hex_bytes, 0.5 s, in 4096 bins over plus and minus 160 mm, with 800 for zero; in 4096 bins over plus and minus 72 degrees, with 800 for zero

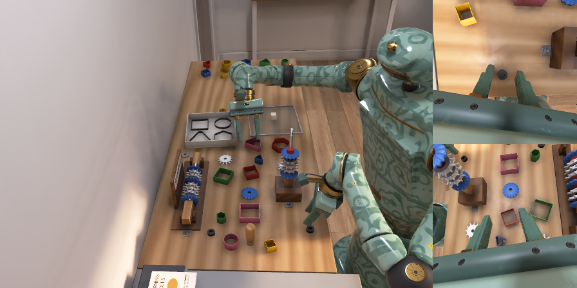R 59 791 1056, 6 77 -63, -100 0 -10, 48. L 211 872 778, -35 93 11, 28 -1 96, 38. Base. Camera 937, -4 61 79, 100 6 0

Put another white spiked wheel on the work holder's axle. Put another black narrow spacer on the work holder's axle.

3DEB1489C7687838CC90E77485288080B7DF7D0A87800800800
